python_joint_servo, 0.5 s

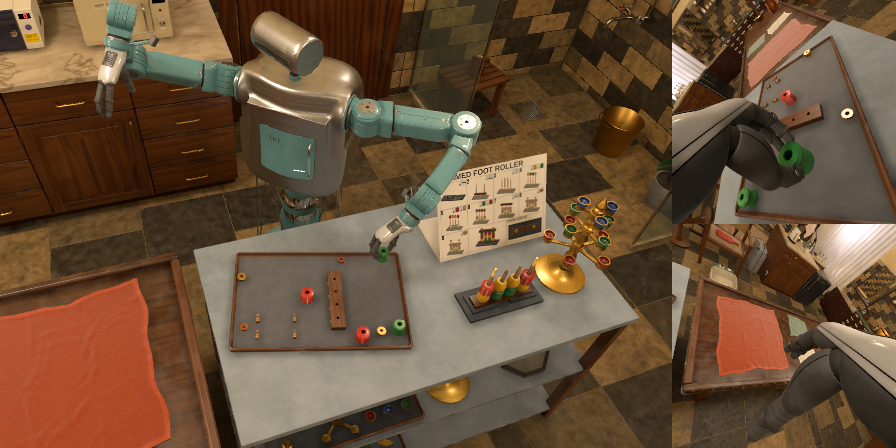R joints 122 59 -54 93 84 -115 31, 444 -363 1315, 0 0 -100, 100 0 0, 96, tips 15 -12 123, 21 106 124, 4 106 125. L joints 87 107 -93 121 107 -44 -35, 351 416 941, 0 -1 -100, -77 63 -1, 31, tips 15 -23 124, 25 -69 125, 6 -69 125. Torso joints 293. Base. Camera 1449 569 2281, -64 -18 -75, -35 94 7
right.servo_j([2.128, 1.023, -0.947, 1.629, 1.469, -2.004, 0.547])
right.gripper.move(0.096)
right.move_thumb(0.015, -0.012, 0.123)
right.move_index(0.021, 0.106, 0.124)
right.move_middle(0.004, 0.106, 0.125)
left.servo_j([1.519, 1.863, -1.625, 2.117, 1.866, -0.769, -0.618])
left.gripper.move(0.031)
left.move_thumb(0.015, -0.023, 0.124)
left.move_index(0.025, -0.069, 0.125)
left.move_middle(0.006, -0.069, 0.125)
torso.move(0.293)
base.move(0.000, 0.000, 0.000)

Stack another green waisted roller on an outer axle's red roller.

right.servo_j([2.142, 1.014, -0.946, 1.617, 1.468, -2.014, 0.543])
left.servo_j([1.575, 1.965, -1.514, 1.772, 2.042, -0.979, -0.756])
left.gripper.move(0.016)
left.move_thumb(0.017, -0.042, 0.119)
left.move_index(0.023, -0.059, 0.123)
left.move_middle(0.005, -0.060, 0.121)
torso.move(0.289)
